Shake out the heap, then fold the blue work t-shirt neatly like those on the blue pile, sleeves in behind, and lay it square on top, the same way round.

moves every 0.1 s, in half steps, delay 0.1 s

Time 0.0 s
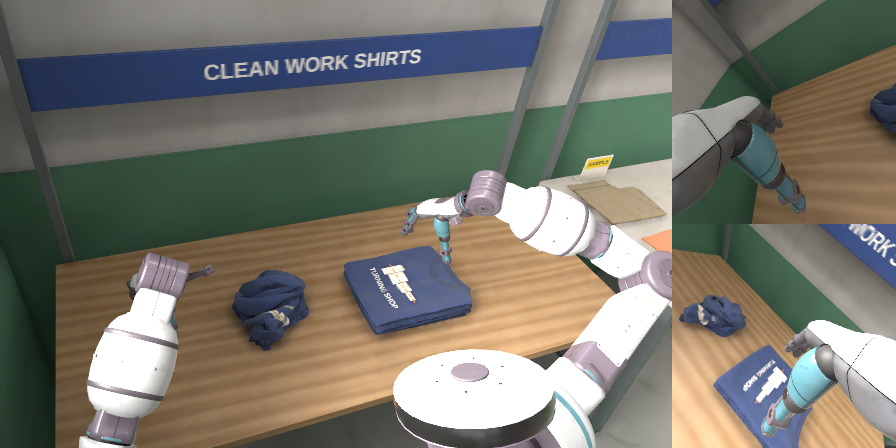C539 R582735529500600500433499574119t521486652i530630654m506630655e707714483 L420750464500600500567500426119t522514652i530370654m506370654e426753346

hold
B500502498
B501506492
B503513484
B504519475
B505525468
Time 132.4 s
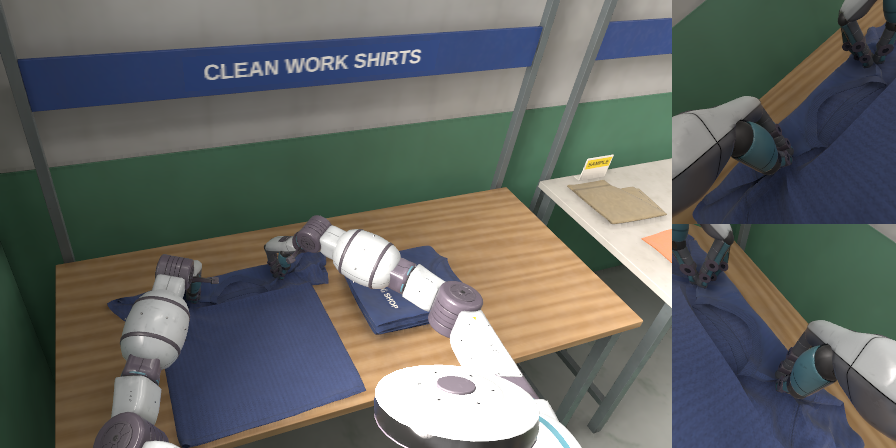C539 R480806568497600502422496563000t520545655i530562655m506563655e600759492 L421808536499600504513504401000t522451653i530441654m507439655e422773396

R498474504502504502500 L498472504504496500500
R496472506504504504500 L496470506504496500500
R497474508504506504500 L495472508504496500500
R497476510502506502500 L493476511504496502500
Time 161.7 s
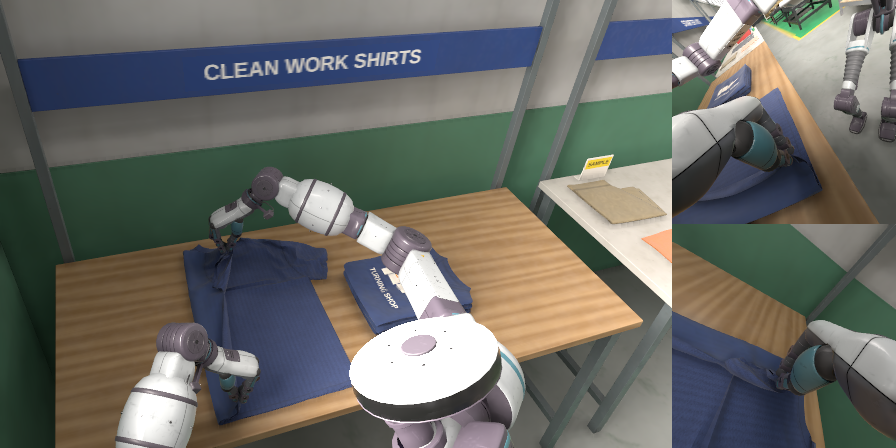C539 R441784568493600499402493483000t521550654i528566656m506562656e573759547 L469799448500600500408500460000t521452655i532438655m505438655e433788340

R523530510500496500500 L510512503
R517522507500496498500 L506510502
R508512501 L502506502
hold
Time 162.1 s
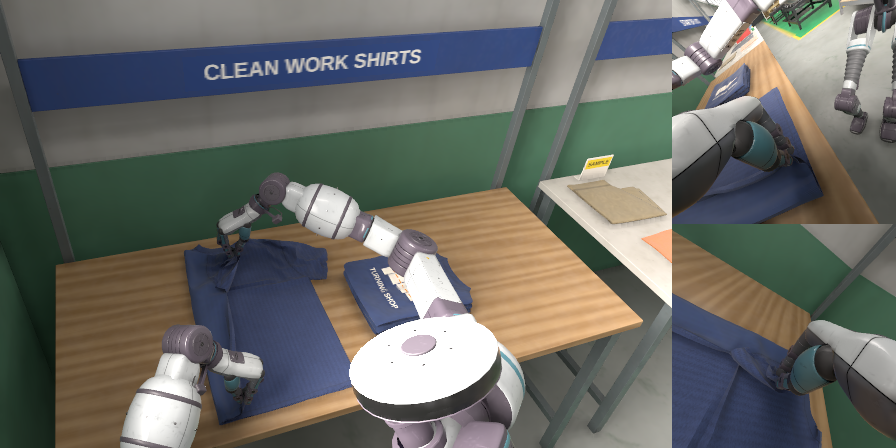C539 R446789570494600499402494480000t521550654i528566656m506562656e578762547 L471801448500600500408500460000t521452655i532438655m505438655e433790341

hold
hold
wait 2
R504512502500496500500 L502504500
R506524504500492502500 L502510500
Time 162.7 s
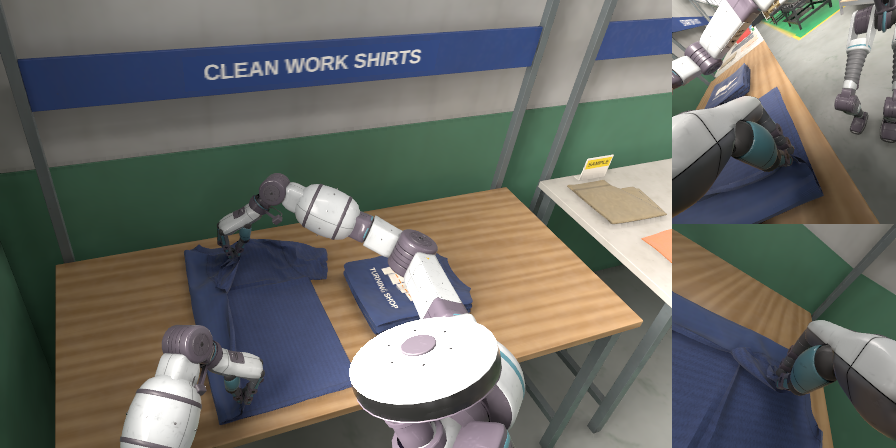C539 R446790569494600499402494480000t521550654i528566656m506562656e578762547 L471801448500600500408501460000t521452655i532438655m505438655e433790341

R508530505498490502500 L504514502
R506528506498490502500 L504512502498502500500
R504528504500490500500 L504510502
R504530502500490500500 L502510502
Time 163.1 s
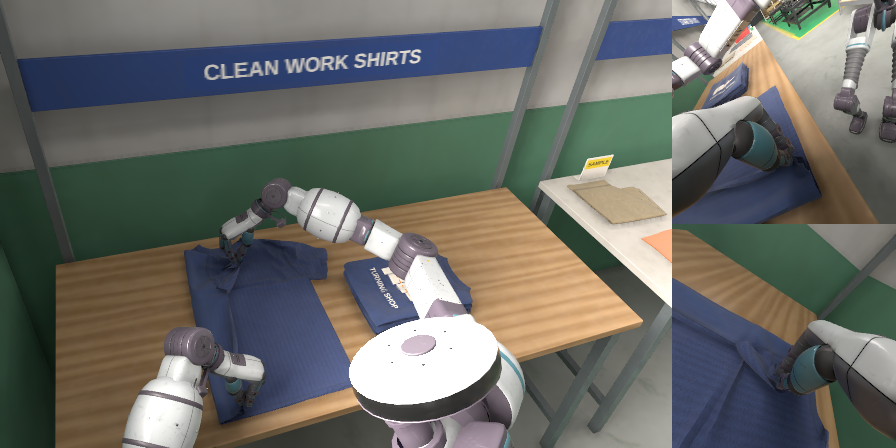C539 R447796570493600498404493473000t521550654i528566656m506562656e579765547 L472804449500600500408500461000t521452655i532438655m505438655e434791341

R504528500500490500500 L502512502
R504528502500490500500 L504512502
R502524502500492500500 L504510502
R502518502500494500500 L502508502
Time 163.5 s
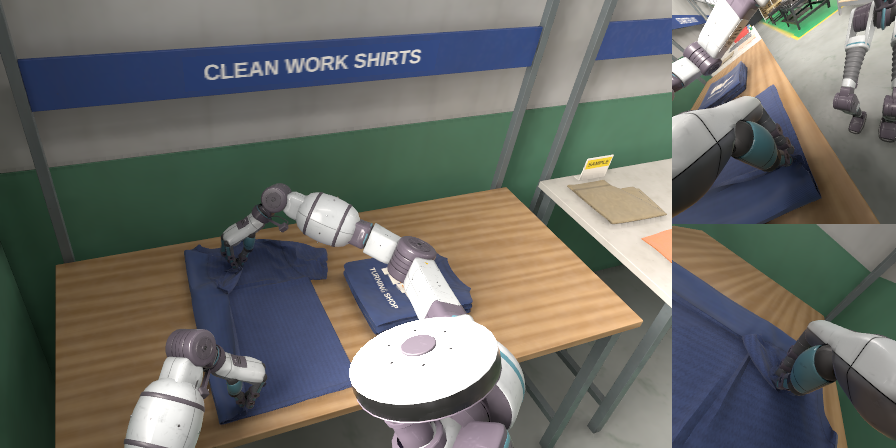C539 R448801571493600497406493466000t521550654i528566656m506562656e579767546 L472806449500600500408500461000t521452655i532438655m505438655e434792341

R502510500
R500502500500498500500
R500500500e500492502
hold
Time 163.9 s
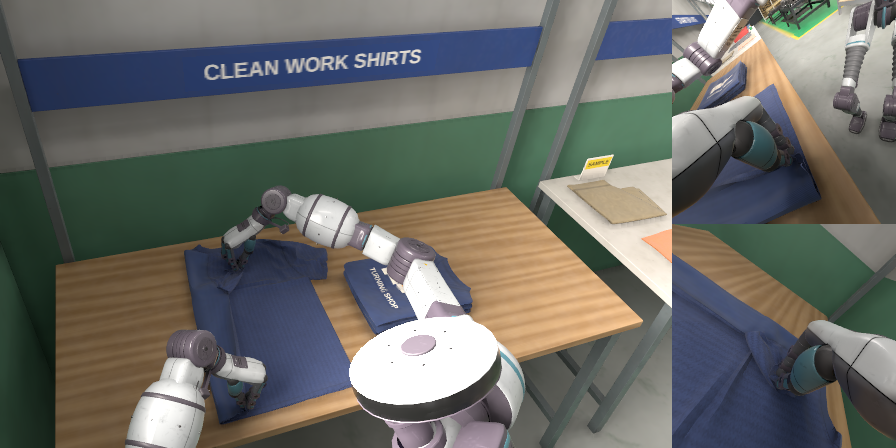C539 R448803571493600497407492464000t521550654i528566656m506562656e578768546 L472807449500600500408500461000t521452655i532438655m505438655e435793341

hold
hold
Ri500477490m500488493 Lt505464485i497520491m501510495
Rt503522491i501487494m500496496 Lt503476490i497510495m501502497
Rt501499497i500505498m500511498 Lt502499497i499492499m501488500
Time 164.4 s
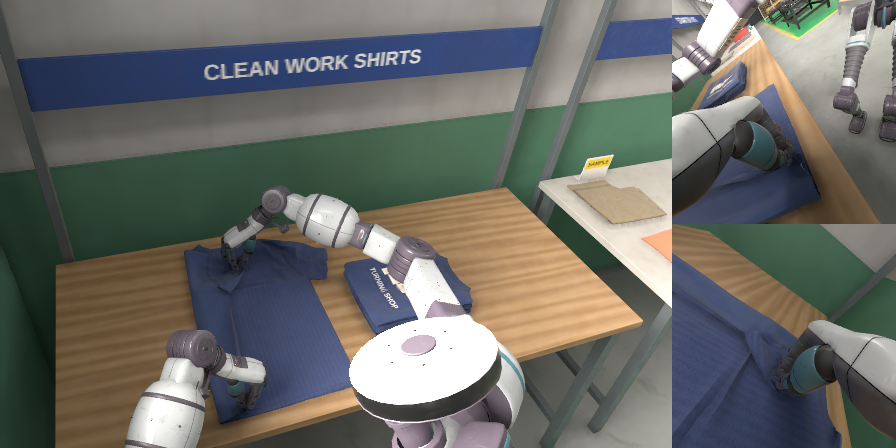C539 R448803571493600497407492464000t521550654i531566656m505561655e578767546 L472807449500600500408500461000t520452654i530437655m505437655e435793341

Rt500481500i499516500m500522500 Lt502517499i501482500m501481500
Rt500478500i499518500m501520500 Lt502521500i500479499m500485499
Rt500480501i500516500m501515501 Lt501520501i500482500m500486500
Rt500493500i500507499m501506500 Lt500508500i500493500m500493500
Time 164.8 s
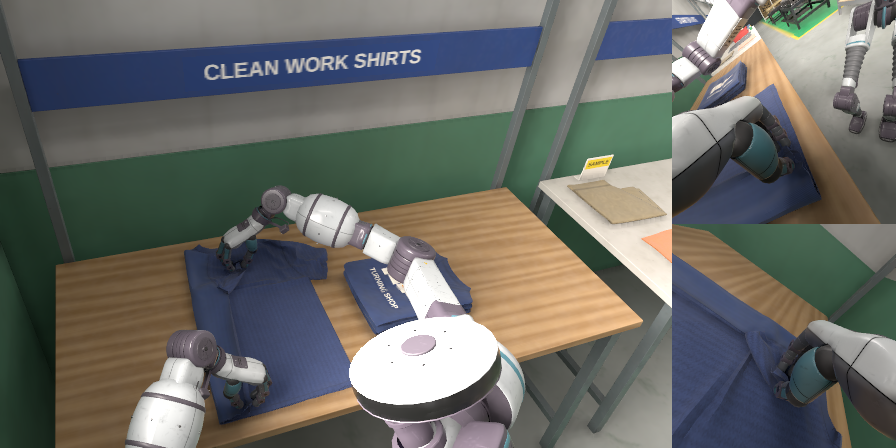C539 R448803571493600497407492464028t521534653i530582655m505582654e578767546 L472807449500600500408500461027t521466653i530418654m506420654e435793341

Ri500501500m500502500 Lt500501500m500496501
Rt500501500
Rt500501500i500499500
Lm500501500
hold
R500498500 L502500500
R504488502 L504490500
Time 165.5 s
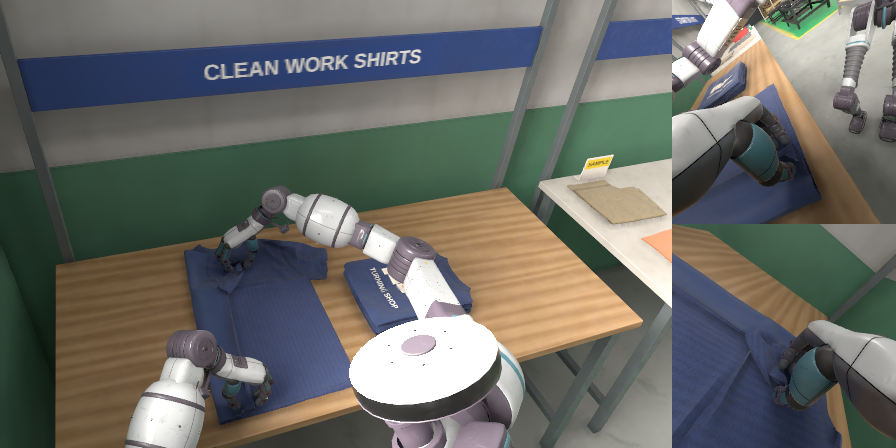C539 R448803571493600497407492464035t521530653i530585654m506586654e578767546 L472807449500600500408500461035t522470653i530414655m506415655e435793341

R506478504 L506478502
R508464503 L508464503
R510456503 L512456505
R510448503 L510448503
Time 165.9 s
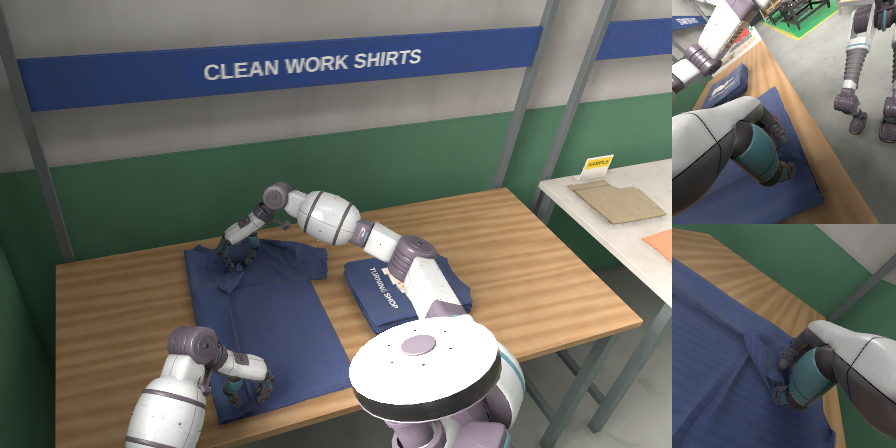C539 R449799571493600497407492464035t521530653i530585654m506586654e579766546 L474803449500600500408500461035t522470653i530414655m506415655e434791342

R508448503 L508448501
R504464502 L504466502
L502486502
L500500500500500500500
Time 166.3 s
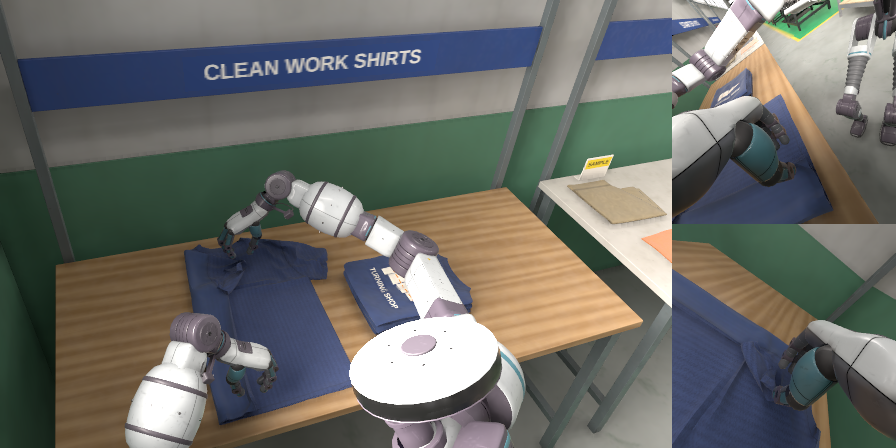C539 R451789572493600497407492464035t521530653i530585654m506586654e579763547 L475793450500600500408500461035t522470653i530414655m506415655e432787346

R498500500
Rt500499500i500501500m500501500
R498498496500504500500
R494500494500506500500i500501500
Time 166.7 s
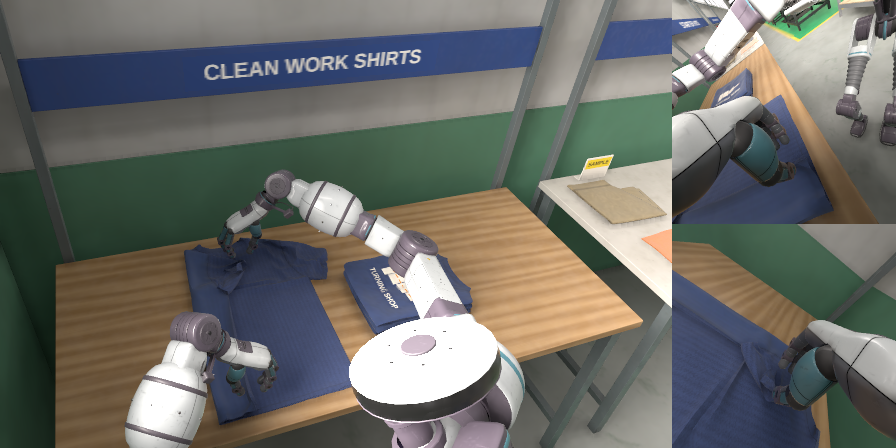C539 R451789572493600497407493464035t521530653i530585654m506586654e579763547 L475793450500600500408500461035t522470653i530414655m506415655e432787346

R491502491500510502500
R487504489500514502500
R487506487500516502500
R487506485500516502500
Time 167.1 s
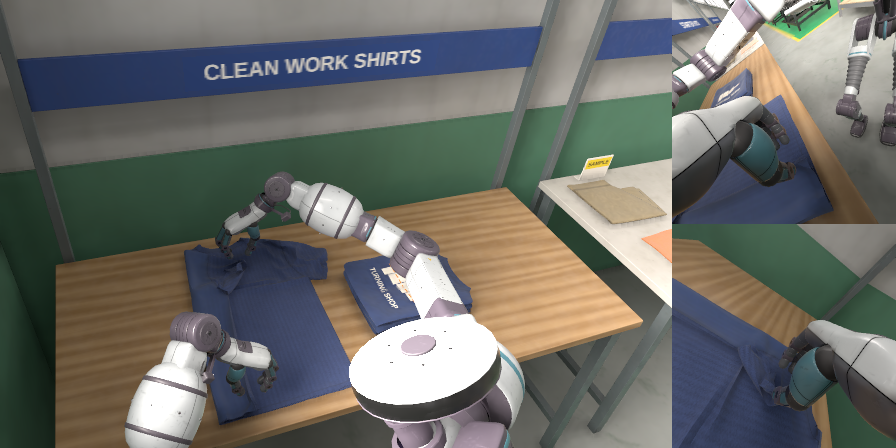C539 R449790570492600498405492471036t521530653i530586654m506586654e580763547 L475793450500600500408500461035t522470653i530414655m506415655e432787346

R489508485500516504500e514498503
R487510485500514504500e512496503
R487510485498514502500e510500501 Le496492498
R487512485498516502500
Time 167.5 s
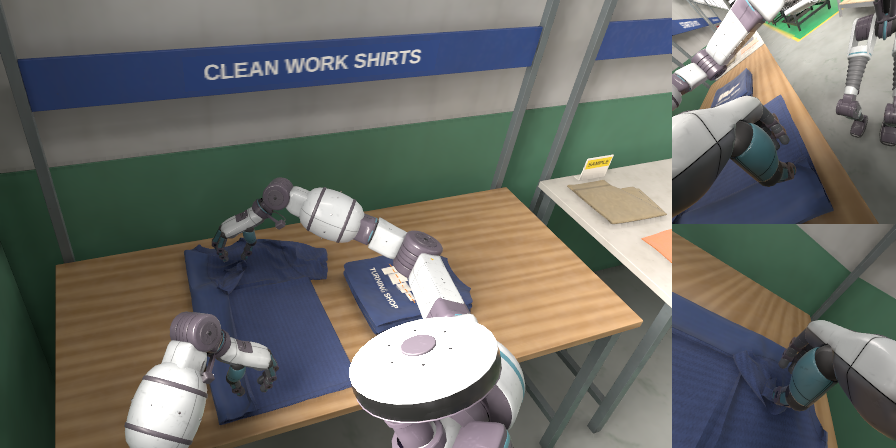C539 R446791567490599499402490482037t521530653i530586654m506587654e583763547 L475793450500600500408500461035t522470653i530414655m506415655e432787346

R487514487500516502500
R489516487500516502500
R489520487500516504500
R489524487500514504500
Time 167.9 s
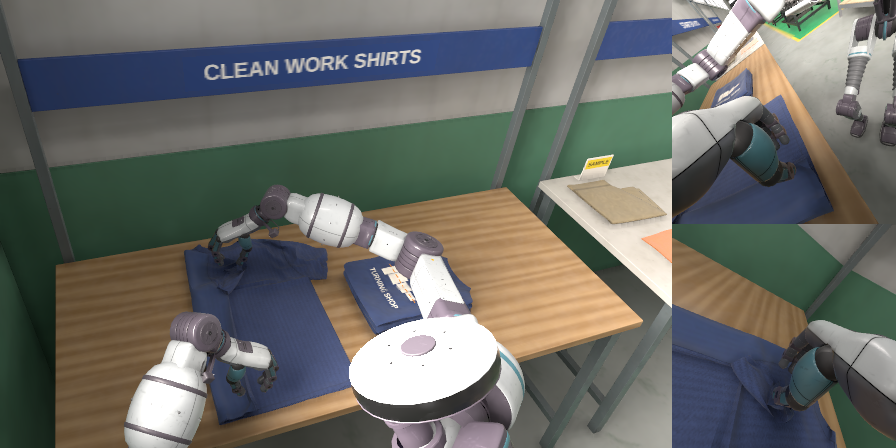C539 R443794564489599499401489493037t521530653i530586654m506587654e584764547 L475793450500600500408500461035t522470653i530414655m506415655e432786346

R489528489500512502500
R491530489500512502500
R493528491500510502500
R496520494500506502500
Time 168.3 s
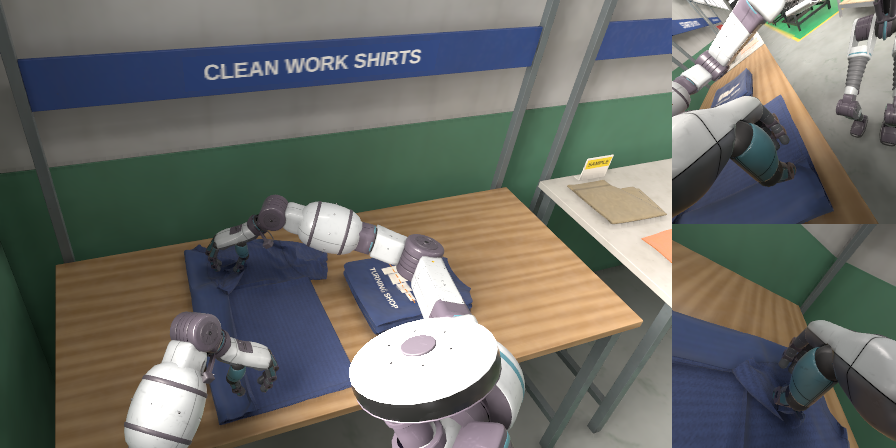C539 R441799562487599500401487502037t521530653i530586654m506587654e585766547 L475793450500600500408500461035t522470653i530414655m506415655e432786346

hold
hold
hold
hold
hold
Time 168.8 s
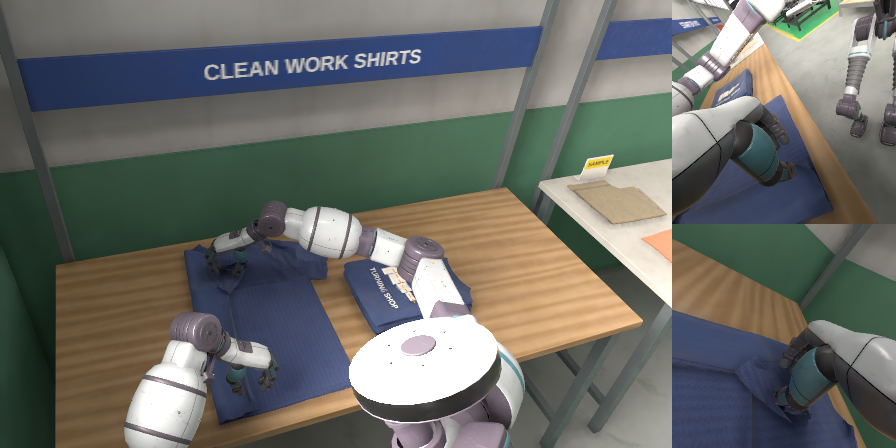C539 R440802561486599501401486505037t521530653i530586654m506587654e585767547 L475793450500600500408500461035t522470653i530414655m506415655e432786346

hold
R500502500
hold
R500502500
R500502500
hold
R500502500
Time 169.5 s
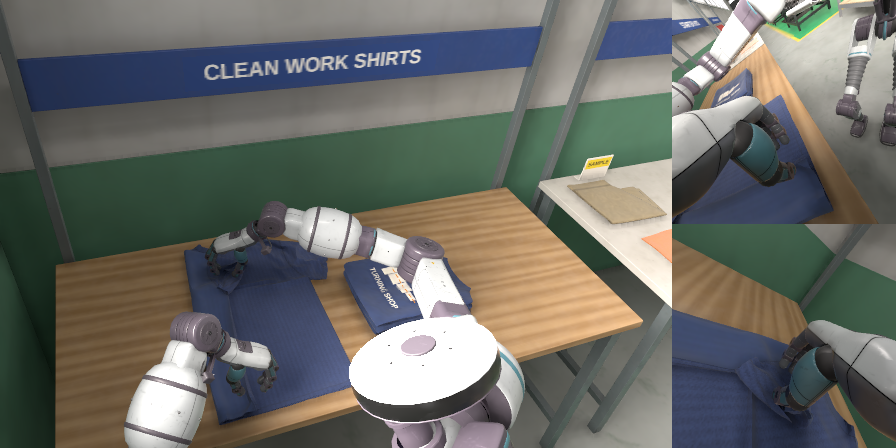C539 R440802561486599501401486505037t521530653i530586654m506587654e585767547 L475793450500600500408500461035t522470653i530414655m506415655e432786346

R500502500
R498504500
hold
R500502500
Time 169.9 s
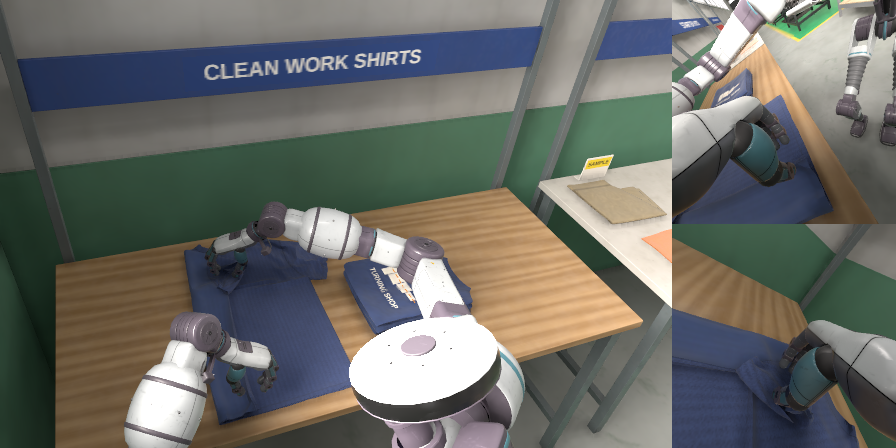C539 R440803561486599500401486505037t521530653i530586654m506587654e585768547 L475793450500600500408500461035t522470653i530414655m506415655e432786346

hold
R500502500
hold
hold
hold
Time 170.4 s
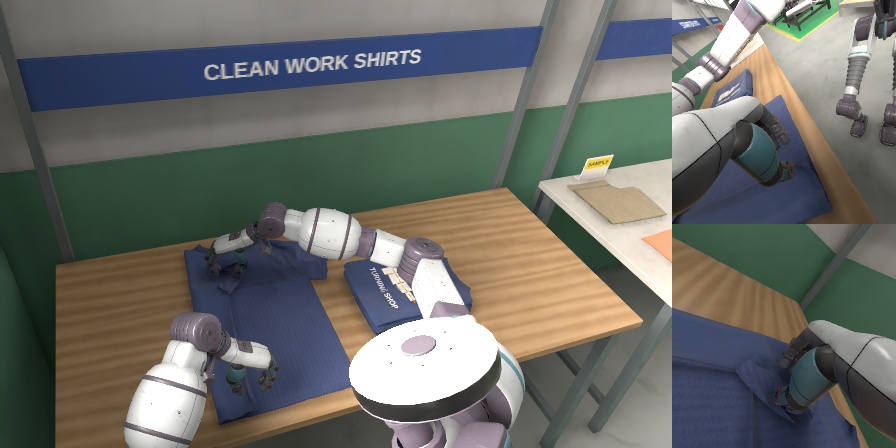C539 R440803561486599501401486505037t521530653i530586654m506587654e585768547 L475793450500600500408500461035t522470653i530414655m506415655e432786346

R500502500500500498500t500502500i500499500m500499500
R500504500t500506500i500496500m500495500
R500506500500500496500
R500506500t500505500i500496500m500495500
R500506500502502496500t500504500i500496500m500495500
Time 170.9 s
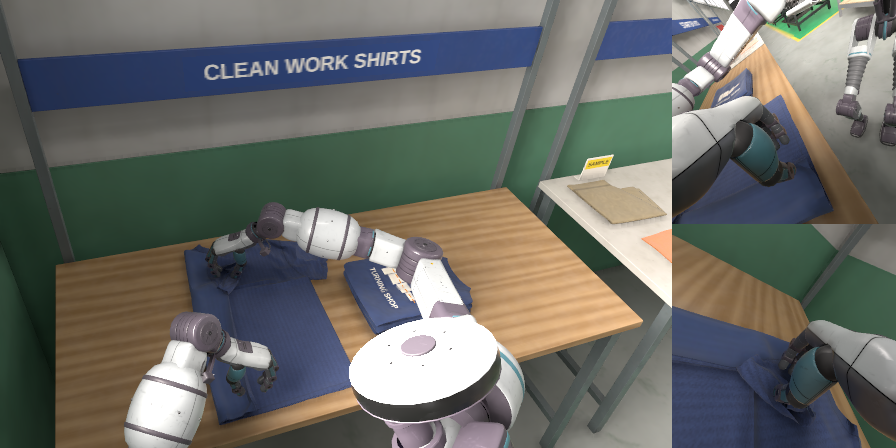C539 R440804561488599500401488505028t521535653i530583654m506582654e584768547 L475793450500600500408500461035t522470653i530414655m506415655e432786346

Rt500504500i500496500m500495500
R500502500500500498500t500504500i500495500m500495500
Rt500505500i500495500m500495500
Rt500505500i500495500m500495500
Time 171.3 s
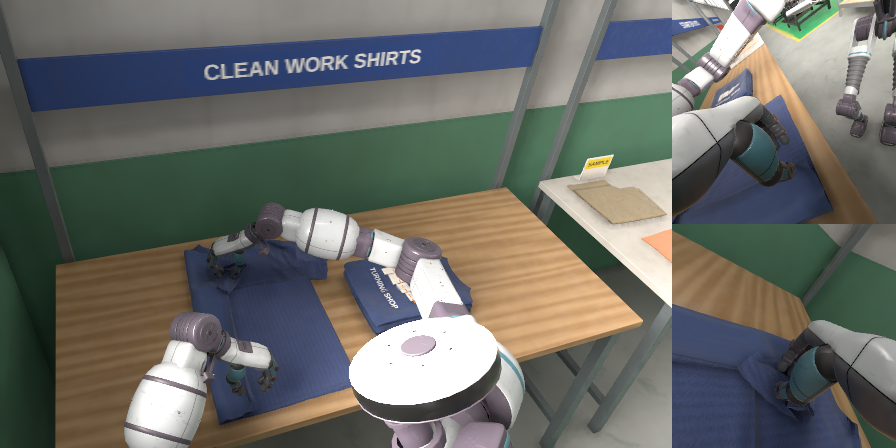C539 R440805561490599501401490505018t522539653i530577655m506576654e583768546 L475793450500600500408500461035t522470653i530414655m506415655e432786346

Rt500505500i500495500m500495500
Rt500505500i500495500m500495500
Rt500505500i500495500m500495500
Rt500505500i500495500m500495500
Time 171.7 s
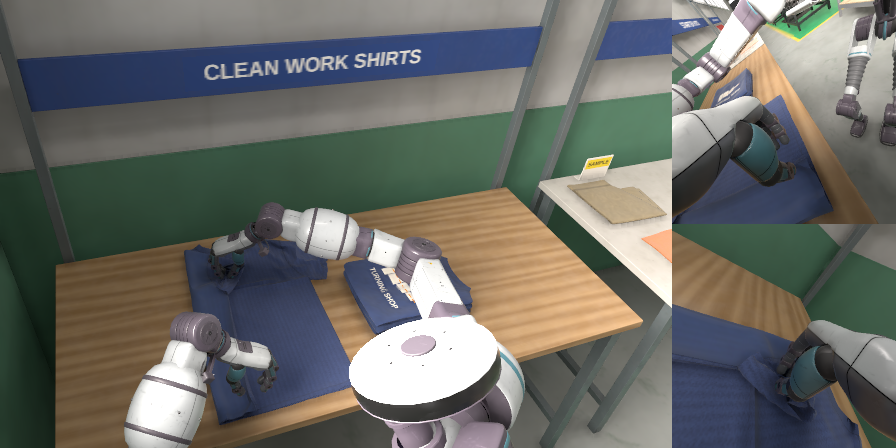C539 R440805561490599501401490505006t522545654i530571655m506570655e583768546 L475793450500600500408500461035t522470653i530414655m506415655e432786346

Rt500505500i500495500m500495500
Rt500506500i500494500m500494500
Rt500506500i500494500m500494500
Rt500508499i500492499
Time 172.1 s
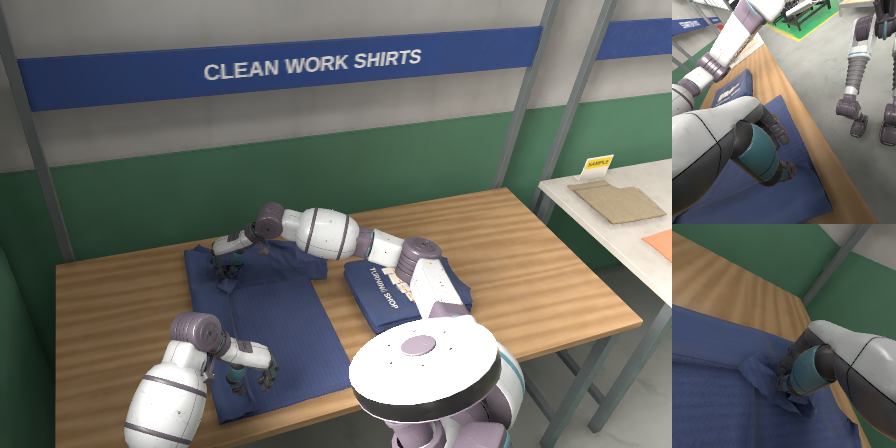C539 R440805561490599501401490505000t522548655i530568656m506564655e583768546 L475793450500600500408500461035t522470653i530414655m506415655e432786346

Rt501516495i499489496m500496498
Rt502529489i499481492m501491495
Rt504538484i498475489m501488493
hold
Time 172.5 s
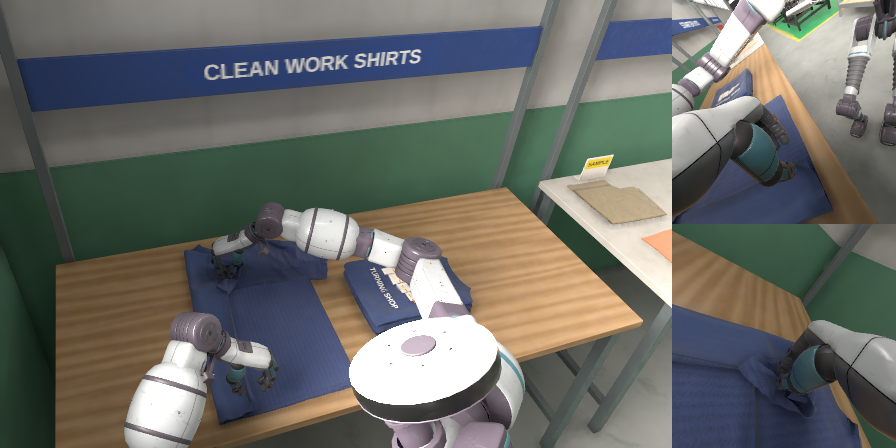C539 R440805561490599501401490505000t521549655i532566656m506562655e583768546 L475793450500600500408500461035t522470653i530414655m506415655e432786346

hold
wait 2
R500494500
R502484500500498500500
R504474500500496502500
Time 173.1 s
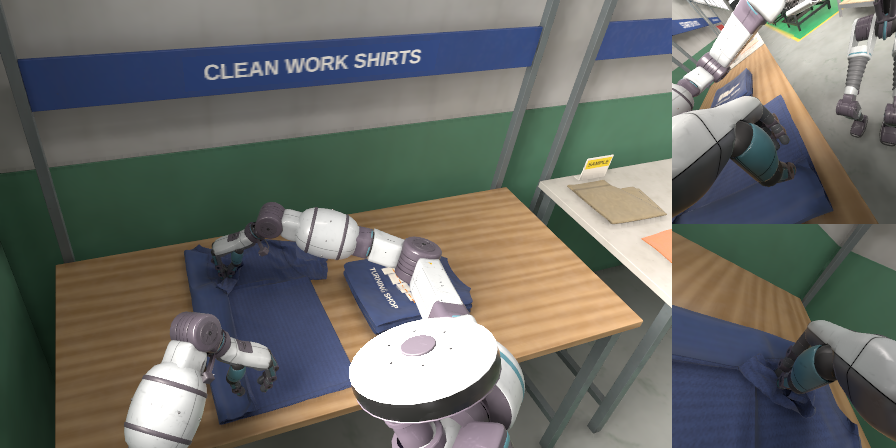C539 R440804561490599501401490505000t520551654i531565656m505562655e583768546 L475793450500600500408500461035t522470653i530414655m506415655e432786345

R506468500500496502500
R508470501500494500500
R510472501500492498500
R512478503500490498500
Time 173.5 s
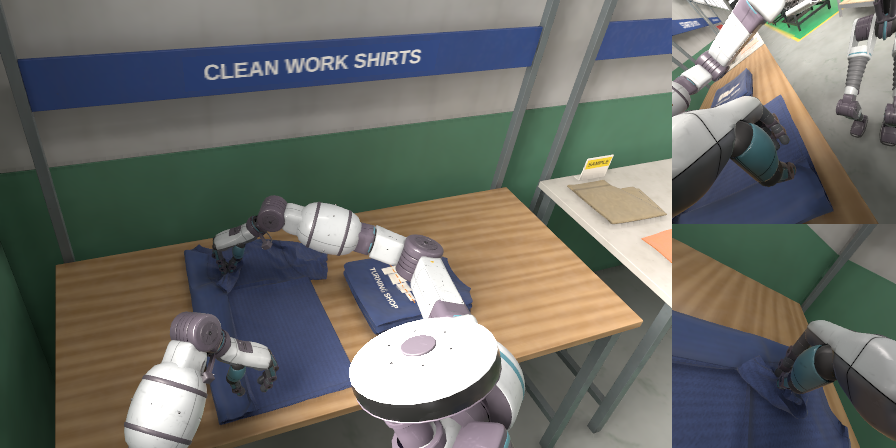C539 R442798561489599500401489501000t520551654i531565656m505562655e584766547 L475793450500600500408500461035t522470653i530414655m506415655e432786346

R514480503500490500500
R518482505500490500500
R521482506498490498500
R521486506498490498500
